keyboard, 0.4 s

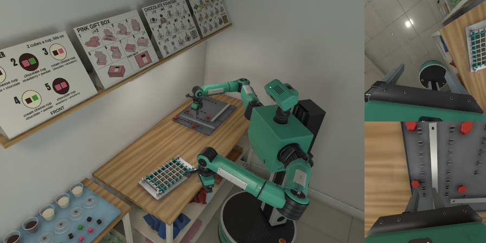R 137 1226 1775, 0 100 -1, 46 1 89, 34. L 124 1009 845, 0 100 0, -25 0 97, 110. Base. Camera 1329, 1 59 81, 100 -2 0

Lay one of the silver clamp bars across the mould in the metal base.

R> d7 f7 w35 e4
